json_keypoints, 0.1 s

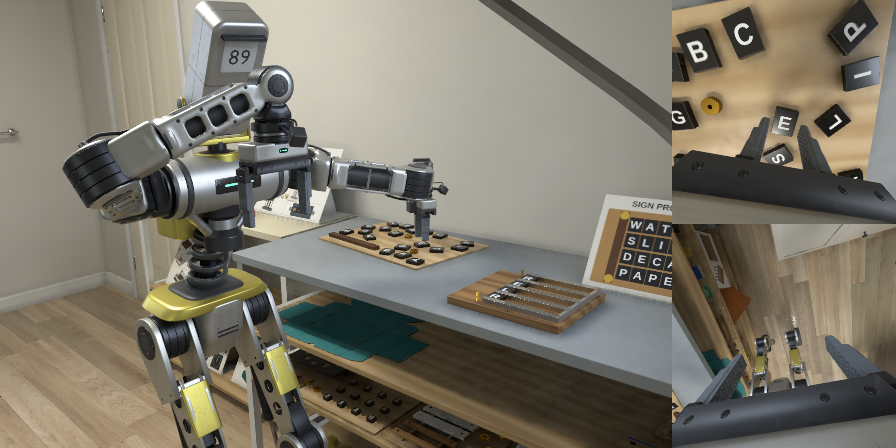R 386 -120 307, 0 0 -100, 0 -100 0, 110. L 85 688 44, 0 0 -100, 87 -49 0, 40. Base. Camera 1125 -717 519, -69 68 -24, 71 70 -4
{"right": {"points": [385.6, -119.9, 426.9, 385.7, -54.8, 306.9, 385.5, -184.8, 306.8]}, "left": {"points": [85.5, 687.8, 163.8, 111.6, 673.7, 43.7, 59.3, 702.8, 43.9]}, "base": [0.0, 0.0, 0.000]}

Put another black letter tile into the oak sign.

{"right": {"points": [385.5, -120.1, 426.9, 385.6, -55.0, 306.9, 385.4, -185.0, 306.9]}, "left": {"points": [86.1, 687.5, 161.4, 112.2, 673.5, 41.3, 59.8, 702.5, 41.5]}, "base": [0.1, -0.1, 0.000]}
